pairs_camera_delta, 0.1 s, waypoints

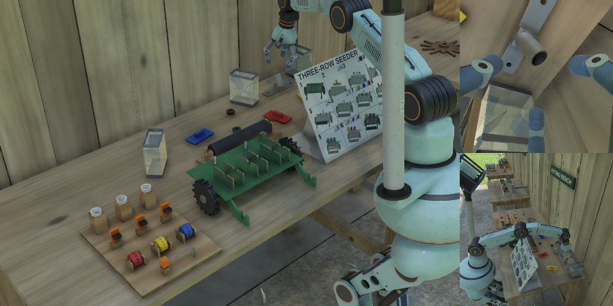R 192 -358 2253, -10 74 67, -65 -56 52, 70, tips 0 -44 147, 37 21 146, -37 21 146. Base. Camera 1054, -4 -84 -55

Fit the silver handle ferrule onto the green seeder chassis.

position x=+0 y=-1 z=+8 rotation rx=+0.6 ry=+0.2 rz=+0.5 grip=+1 thumb thumb_x=+0 thumb_y=+1 thumb_z=-1 index index_x=+1 index_y=+0 index_z=+0 middle middle_x=-1 middle_y=+0 middle_z=+0 | base forward=+0 left=+0 turn_left=+0.0
